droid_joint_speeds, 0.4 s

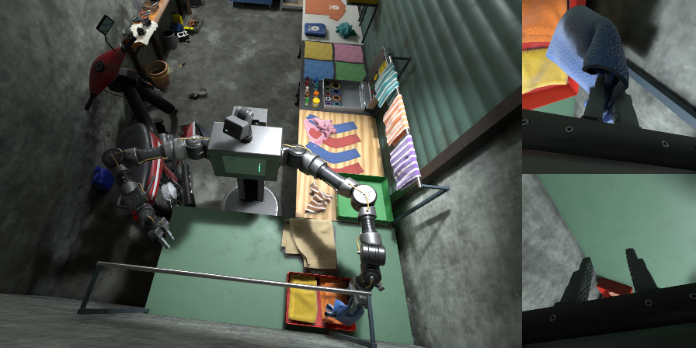R joints 104 73 -105 121 -48 -1 41, 515 -342 1008, 45 42 -78, -87 0 -50, 45. L joints 112 52 -114 61 -47 17 14, 731 522 1099, 64 -17 -75, 76 0 65, 13. Torso joints 734. Base. Camera 769 123 2278, -48 -3 -88, -9 100 2

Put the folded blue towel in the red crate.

[0.00, 0.00, 0.00, 0.00, 0.00, 0.00, 0.00, 0.59, -0.26, -0.13, 0.02, -0.35, 0.24, 0.12, -0.10, 0.93, 0.000, 0.000, 0.000, 0.000]
